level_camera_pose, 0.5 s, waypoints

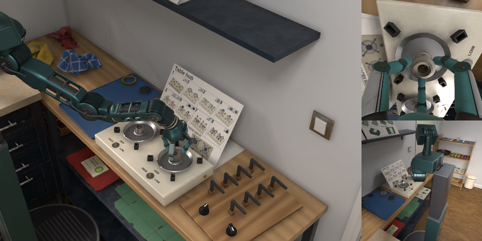R -22 1234 1317, 0 100 0, -96 0 -28, 52, tips 0 -33 152, 31 18 152, -30 17 152. Base. Camera 1343, 0 63 78, 100 0 0
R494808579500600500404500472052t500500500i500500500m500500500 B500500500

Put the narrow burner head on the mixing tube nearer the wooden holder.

R494809579500600500404500472037t500511497i488492496m513493495
